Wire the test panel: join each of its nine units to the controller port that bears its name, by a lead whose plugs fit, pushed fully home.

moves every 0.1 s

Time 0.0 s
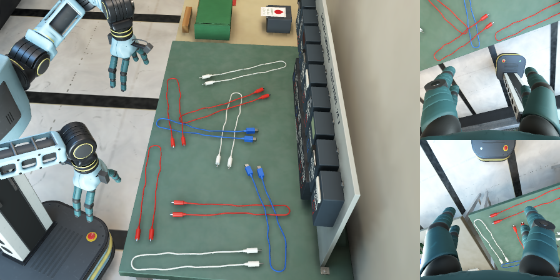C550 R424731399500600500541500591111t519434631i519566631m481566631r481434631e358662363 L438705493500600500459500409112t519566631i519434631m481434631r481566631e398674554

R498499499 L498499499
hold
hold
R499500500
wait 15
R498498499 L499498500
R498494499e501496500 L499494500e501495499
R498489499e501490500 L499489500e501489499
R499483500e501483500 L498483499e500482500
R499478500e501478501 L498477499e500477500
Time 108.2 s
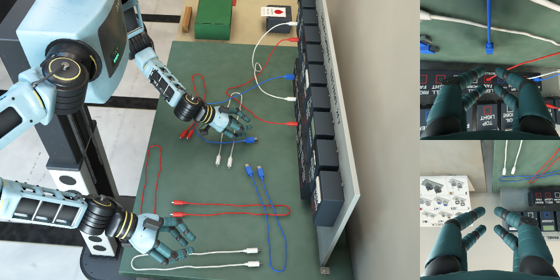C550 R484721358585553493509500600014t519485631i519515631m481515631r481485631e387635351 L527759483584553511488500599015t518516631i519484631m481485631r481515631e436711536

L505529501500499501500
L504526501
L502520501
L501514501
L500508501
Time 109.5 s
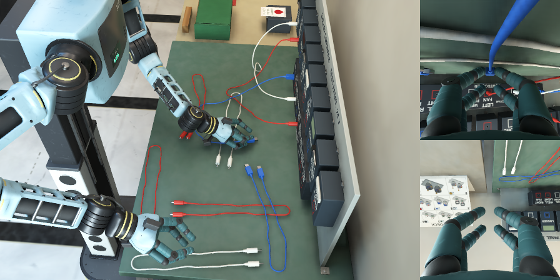C550 R484721358585553493509500600014t519485631i519515631m481515631r481485631e387635351 L530770483584553511487500599012t518514631i519485631m481486631r481514631e439711532

Lt500495500r500496500
Lt500495500i500506500m500504500r500495500
Lt500495500m500504500
L500501503t500495500i500507499m500504500r500495500
L500502503t500499500i500503499m500504500r500495500
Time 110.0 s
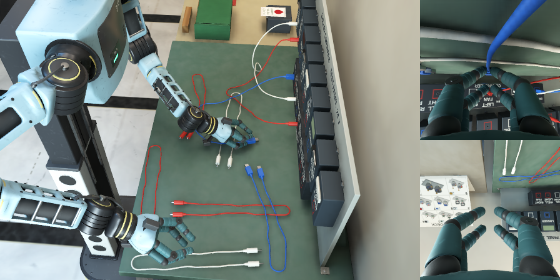C550 R484721358585553493509499600014t519485631i519515631m481515631r481485631e387635351 L529770483584553511487500599004t518508632i519487632m481492631r481508631e439711532

Lm500504500
L500502502500500500500t500497499i500505498m500501500r500499500
Lt500494497i500510496m500505497r500494497
Lt500491496i500515494m500510495r500490494
Lt500491496i500516493m500511494r500489494
L500496501
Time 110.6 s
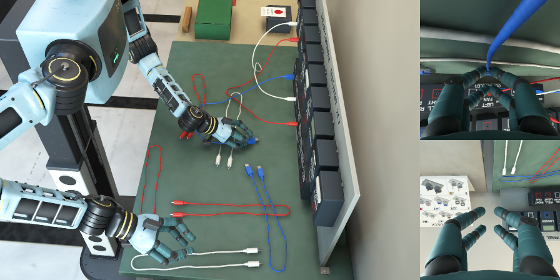C550 R484721358585553493509499600014t519485631i519515631m481515631r481485631e387635351 L530770483584553511487501599002t518506631i519488632m481494630r481505630e439711532

L500490502m500510495
L500479503t500493497i500514494m500508496r500492496
L501468506t500495498i500510496m500504498r500495498
L504459515500502500500t500496499i500509497m500503499r500497499
L508455528500503500500t500495498i500510497m500505498r500495498
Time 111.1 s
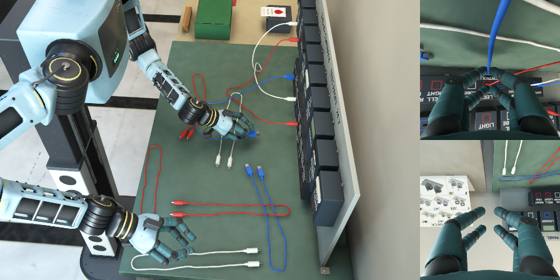C550 R484721358585553493509499600014t519485631i519515631m481515631r481485631e387635351 L530761485584554511487500599002t518507631i519488632m481493630r481506630e437711536

L512455542500505500500t500494498i500511496m500506498r500494497
L515458551500505499500t500493497i500513495m500508497r500492497
L516460556501506499500t500492497i500514494m500509496r500491496
L517462557501506499500t500491496i500515493m500510495r500490495
L517462557501506499500
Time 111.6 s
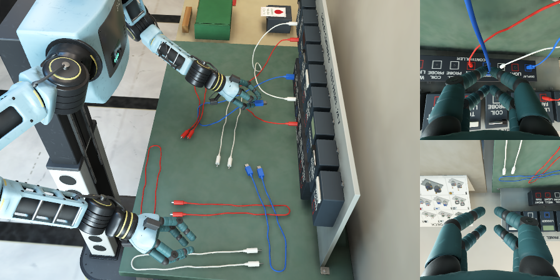C550 R484721358585553493509500600014t519485631i519515631m481515631r481485631e387636351 L536743506584554504496500600001t518506631i519489632m481494630r481505630e437704558

L517463557500506499500m500510495r500490495
L517462557500506500500i500515493
L518462556500506500500t500492496i500513494m500508496r500492496
L522465553500506500500t500495498i500510496m500505498r500495498
L529470547500505500500i500508497m500503499r500497499
